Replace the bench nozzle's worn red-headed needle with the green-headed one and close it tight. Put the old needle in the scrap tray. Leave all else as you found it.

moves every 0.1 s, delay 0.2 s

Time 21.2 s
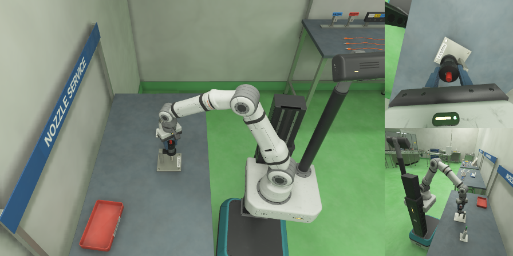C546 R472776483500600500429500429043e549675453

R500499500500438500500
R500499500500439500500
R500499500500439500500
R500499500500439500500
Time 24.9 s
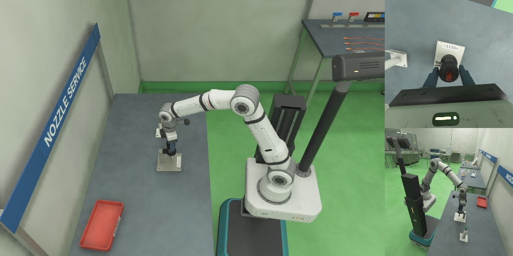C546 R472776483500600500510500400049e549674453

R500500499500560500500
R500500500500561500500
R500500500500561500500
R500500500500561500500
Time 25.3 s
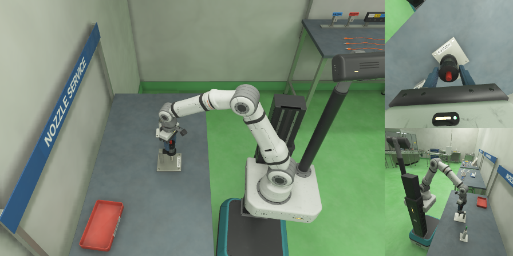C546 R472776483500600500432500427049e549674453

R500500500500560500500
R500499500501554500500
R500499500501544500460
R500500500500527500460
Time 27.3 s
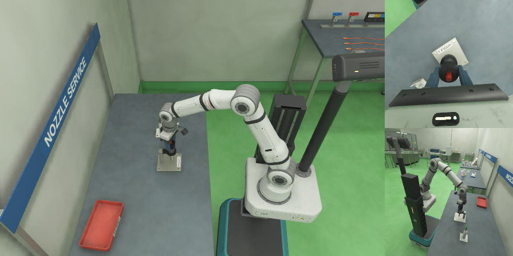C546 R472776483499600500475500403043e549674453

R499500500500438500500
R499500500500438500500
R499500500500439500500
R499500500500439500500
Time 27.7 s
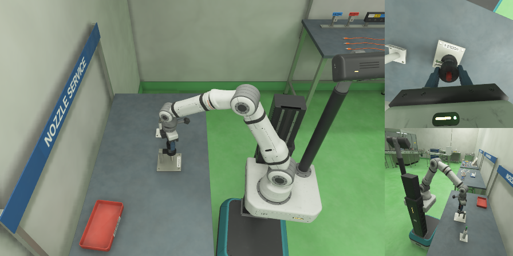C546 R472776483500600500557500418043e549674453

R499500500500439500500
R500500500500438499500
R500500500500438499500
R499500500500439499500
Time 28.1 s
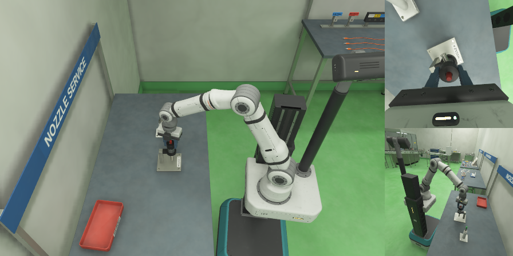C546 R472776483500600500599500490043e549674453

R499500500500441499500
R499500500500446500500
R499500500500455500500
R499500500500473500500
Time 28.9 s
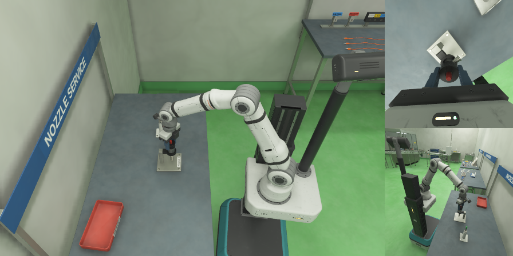C546 R472776483500600500557500582043e549674453

R499500500500501500507
hold
hold
R501500500500503500500
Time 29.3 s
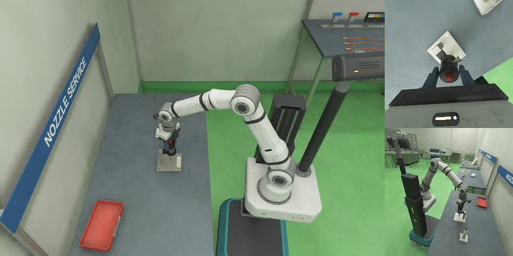C546 R472776483500600500558500582050e549674453

R500500500500516500500
R500500500501533500500
R500500500501548500500
R500500500500556500500
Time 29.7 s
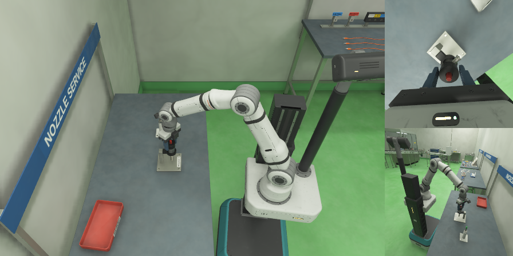C546 R472776483500600500574500567050e549674453

R500499500500560500500
R500500500500561500500
R500500499500561500500
R500500500500561500500
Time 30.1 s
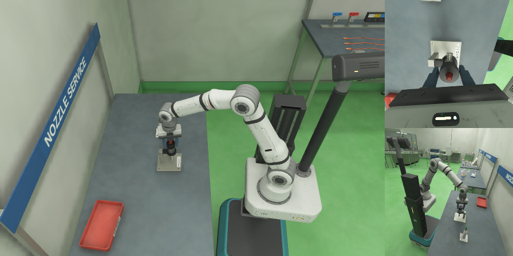C546 R472776483500600500600500492050e549674453

R500499500500561500500
R500500500500561500500
R500500500500561500500
R500500500500561500500
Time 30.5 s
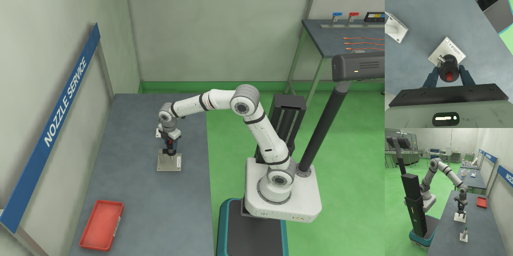C546 R472776483500600500559500419050e549674453

R500499500500561500500
R500499500500561500500
R500500500500561500500
R500500500501561500500
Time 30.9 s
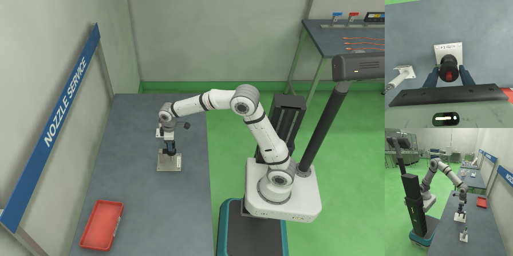C546 R472776483500600500478500402050e549674453

R500500499501561500500
R500500499500560500500
R500500500500560501500
R500500501500560501500
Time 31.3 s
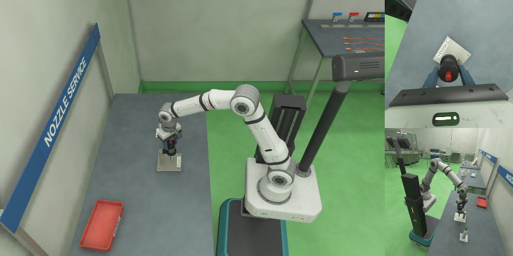C546 R472776483500600500412500453050e549674453

R500500500500554500500
R500500500500545500460
R500500500500527500460
R501499499500510500460
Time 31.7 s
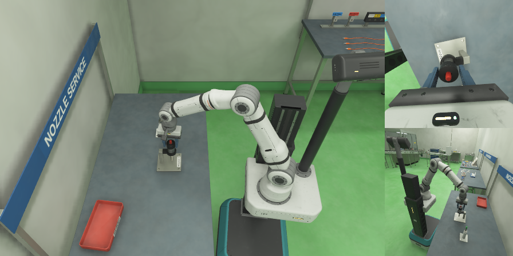C546 R472776483500600500403500526050e549674453

R500499500500501500460
R499499500500497500490
R499499500500483500490
R499499500500467500490
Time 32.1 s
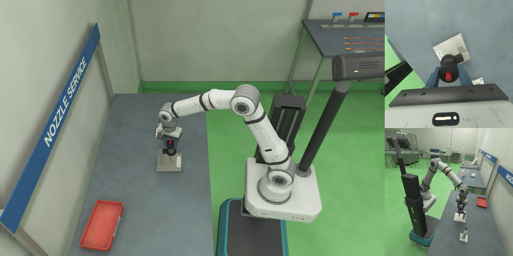C546 R472776483500600500406500533043e549674453

R499499500500452500500
R499498500500443500500
R499498500500439500500
R499498500500438500500
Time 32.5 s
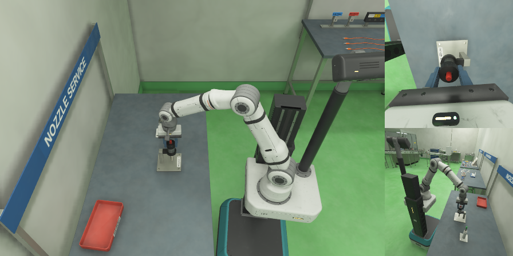C546 R472776483500600500403500475043e549674453

R499498500500438500500
R500498500500438500500
R500497500500438500500
R500497500500438499500
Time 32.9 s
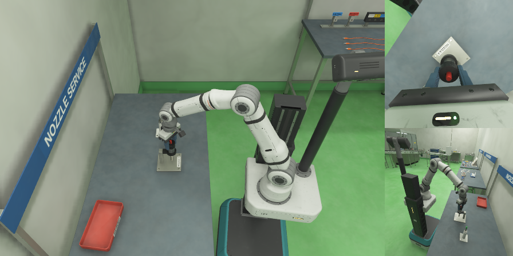C546 R472776483500600500455500411042e549674453

R500497500500439499500
R500497500500439499500
R500496500500439500500
R500496500500439500500
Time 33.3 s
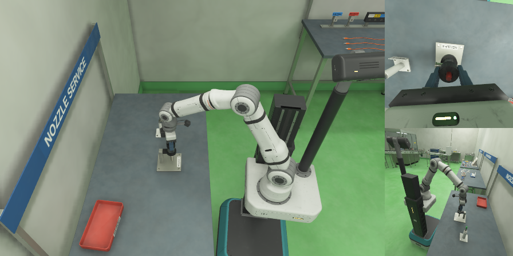C546 R472776483500600500539500408042e549674453

R500496500500439500500
R500496500500439499500
R500496500500439499500
R500495500500439499500
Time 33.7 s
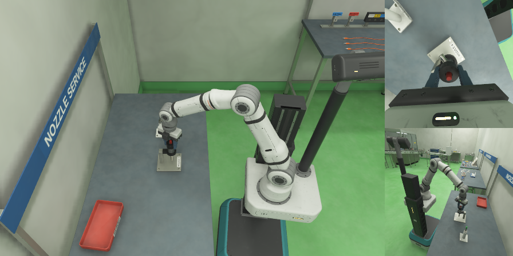C546 R472776483500600500595500469042e549674453

R499495500500439500500
R499495500500440500500
R499495500500446500500
R499495500500455500500
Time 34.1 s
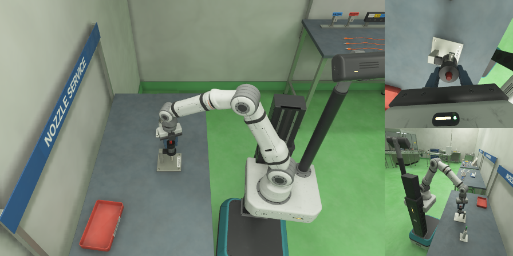C546 R472775483500600500586500551042e549674453

R500499500500473499500
hold
hold
R501500500500500500500
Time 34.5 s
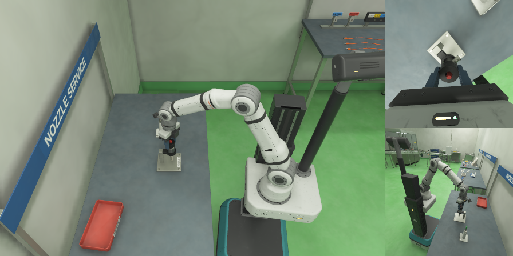C546 R472774483500600500558500582042e549674453

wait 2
R500492499
R500484499
R500477500
R501474501500502500500
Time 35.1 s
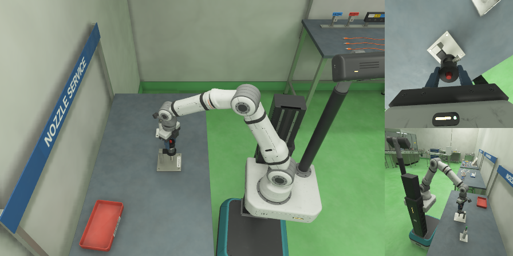C546 R472772483500600500557500582042e551673453

R506470502500514500500
R514470504500528500500
R528481509500537500500
R540495513500540500500
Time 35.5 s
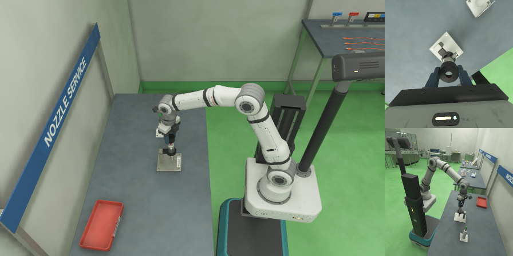C546 R474761484500600500567500574042e556670451

R543508514500541500500
R538517512500541500500
R529526510500541499500
R523532508500541499500
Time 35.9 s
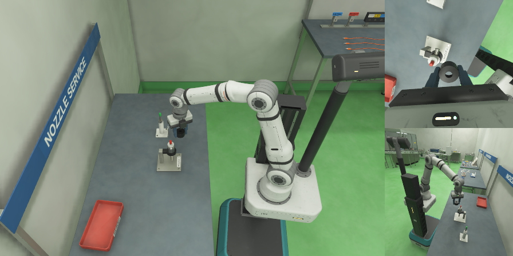C546 R489760489499600500596501526042e566666451

R517539505500542500500
R511545503501542500500
R506550502500541500500
R502554501500541500500
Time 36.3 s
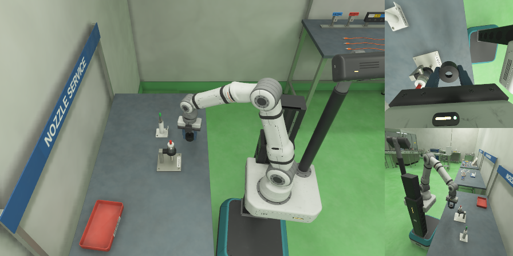C546 R498775492500600500595500468042e565667453

R501555500500541500500
R500554499501540500500
R500545499500533500500
R500534500500524500500
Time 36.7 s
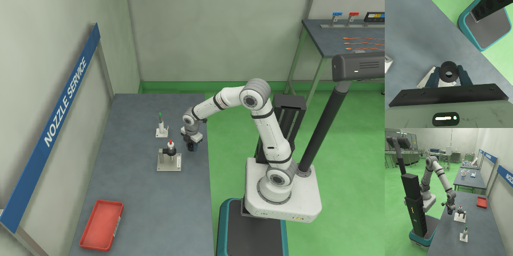C546 R499797492500600500562500422042e554673460

R500522500500513500500
R500515500
R500507500
hold
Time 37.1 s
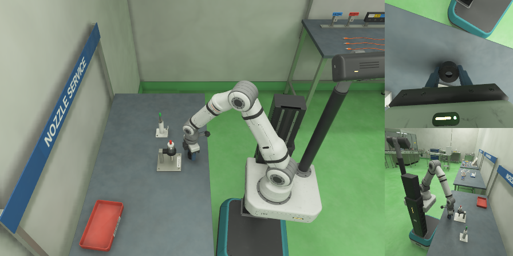C546 R498810492500600500537500407042e547678464

hold
R500500499500500500512
hold
hold
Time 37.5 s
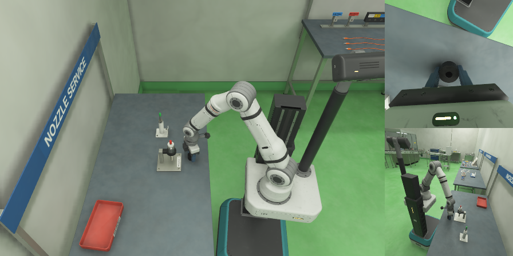C546 R499811492500600500537500407042e547679464

hold
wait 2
R500493500
R500481501
R499467500500503502500
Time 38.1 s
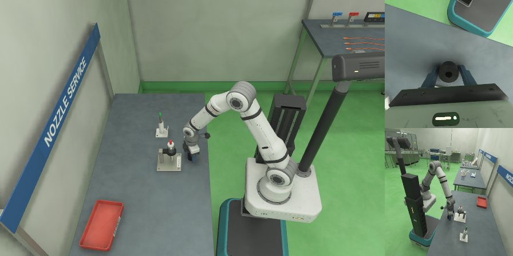C546 R499811492500600500537500407054e548678464

R498458500500509505500
R498452500500515508500
R497448500500518509500
R494446498500519510500
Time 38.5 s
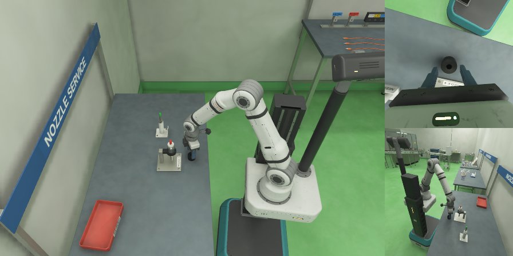C546 R498797492496600500529502404054e558671458

R489447496500520511500
R482451493500522512493
R473457489500523512500
R466466484500522512500
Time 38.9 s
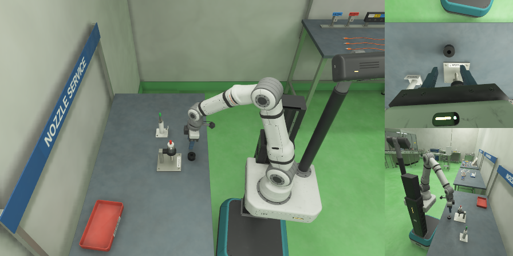C546 R495776491481598504501504400054e572664449

R462477481500520511500
R465486483500516509500
R474494487500511506500
R485498493500506504500
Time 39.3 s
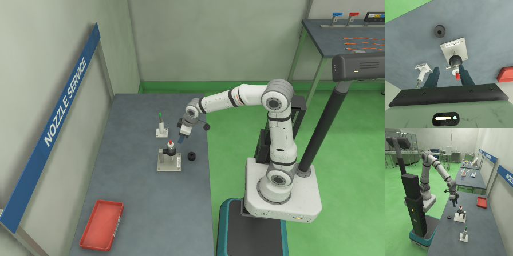C546 R481763484468594512471502404047e574663445

R494499497
hold
hold
hold
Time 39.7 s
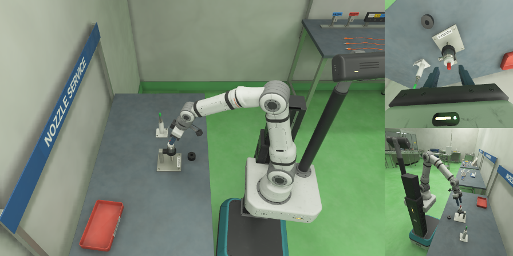C546 R476762482465593514464500407047e572663444

R496509501500500500496
R492517503
R489523504
R490522504
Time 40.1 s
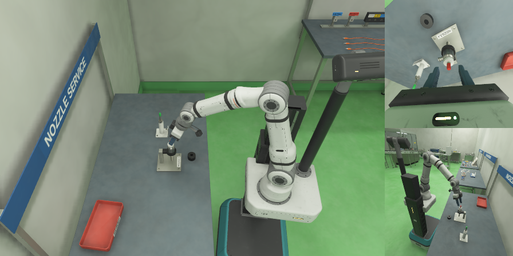C546 R474765482465593514464500407043e569664445

R494519503
R497514501
R499508500
hold
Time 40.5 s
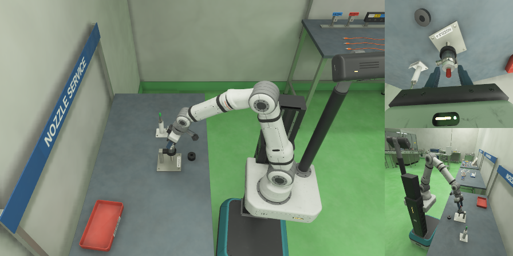C546 R471773484465593514464500407043e563666448

R500500500
R501499500500500500460
R501500500500500500460
R500500500500500500460
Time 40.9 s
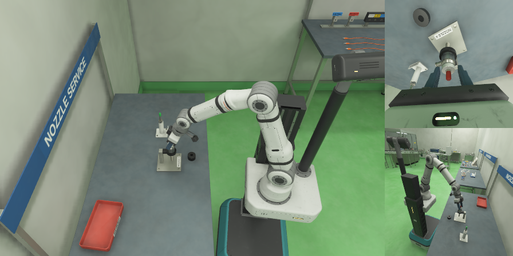C546 R471774484465593514464500407043e563667448

R500500500500500500466
hold
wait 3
R499492500
R499484500
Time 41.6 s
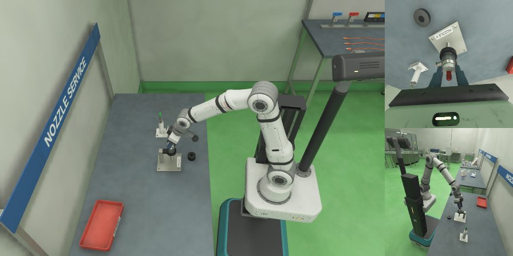C546 R472774484465592514464501407031e563666448

R500476500
R500472500
R500470500
R499470498
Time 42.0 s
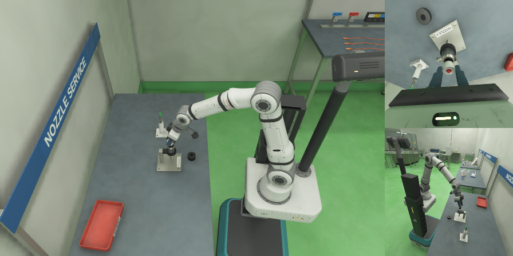C546 R471765484465592514464500407031e567665446

R498470490500499500500
R496473479500497500500
R494485465500496500500
R492500454500496500500
